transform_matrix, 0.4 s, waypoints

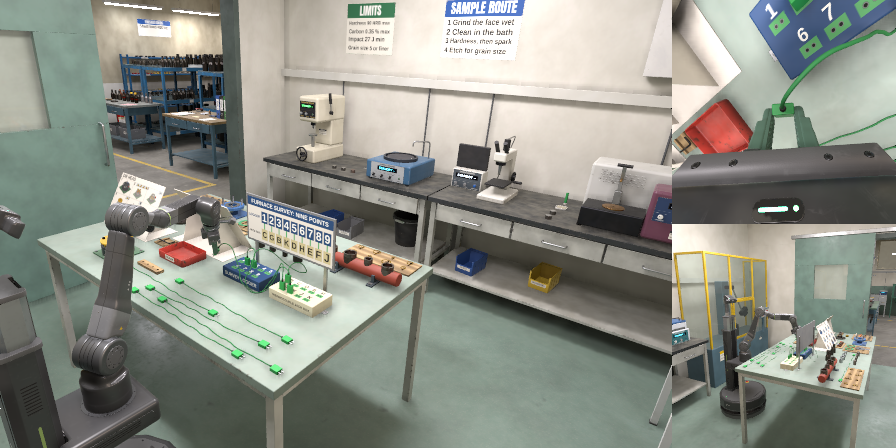R 645 188 142, 22 22 -95, -46 -83 -31, 24. Base. Camera -378 -1280 948, 73 58 -36, 63 -77 4
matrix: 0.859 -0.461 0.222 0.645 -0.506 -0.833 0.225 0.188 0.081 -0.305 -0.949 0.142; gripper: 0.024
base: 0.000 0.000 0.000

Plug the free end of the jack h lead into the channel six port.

matrix: 0.891 -0.168 0.422 0.668 -0.218 -0.973 0.073 0.158 0.399 -0.157 -0.904 0.152; gripper: 0.000
